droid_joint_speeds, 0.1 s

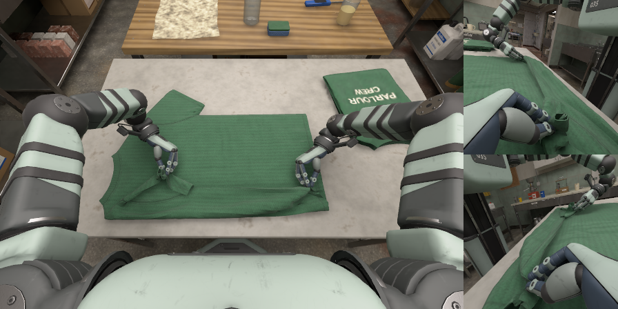R joints 96 32 20 75 -4 -83 -78, 340 -231 34, -87 0 -49, 2 100 -3, 0, tips 12 28 105, 18 40 105, 4 42 106, -11 39 102. L joints 90 23 38 59 53 -87 -122, 378 202 40, -84 0 -54, -2 100 3, 0, tips 13 -32 105, 18 -44 106, 3 -41 106, -10 -39 103. Torso joints 747. Base. Head 0 62. Camera 120 0 641, 47 0 -88, 0 -100 0

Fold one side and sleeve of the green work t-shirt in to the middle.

[0.00, 0.00, 0.00, 0.00, 0.00, 0.00, 0.00, 1.00, -0.006, -0.037, 0.036, 0.014, 0.041, 0.030, 0.006, 0.024, 0.011, -0.005, 0.028, -0.002, 0.00, 0.00, 0.00, 0.00, 0.00, 0.00, 0.00, 1.00, -0.008, 0.043, 0.047, 0.003, -0.027, 0.016, -0.002, -0.033, 0.010, -0.001, -0.018, 0.002, 0.000, 0.000, 0.000, 0.00, 0.00, 0.00]
